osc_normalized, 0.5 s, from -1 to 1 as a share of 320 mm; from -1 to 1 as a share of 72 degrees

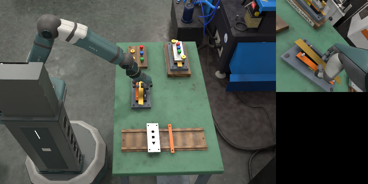R 72 -515 40, -2 19 -98, 3 -98 -19, 9, tips 18 29 106, 18 64 108, 6 44 67. Base. Camera -802 -500 1171, 60 0 -80, 1 -100 1

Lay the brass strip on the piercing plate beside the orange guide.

[0.000, 0.000, -0.005, -0.006, 0.008, 0.018, 0.87, -0.004, -0.002, 0.002, 0.000, 0.000, 0.000, 0.000, 0.000, 0.000, 0.000, 0.000, 0.000]
